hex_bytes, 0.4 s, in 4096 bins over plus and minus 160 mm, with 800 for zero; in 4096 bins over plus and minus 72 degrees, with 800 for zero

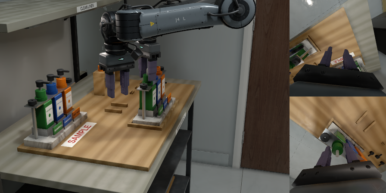R 9 392 1305, 1 100 0, -57 0 82, 44. L -83 379 1090, 0 100 0, -82 0 -57, 37. Base. Camera 580, 0 34 94, 100 0 0

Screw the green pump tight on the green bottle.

8068028027F17FD2BE86D8008008008008008009B7800800800
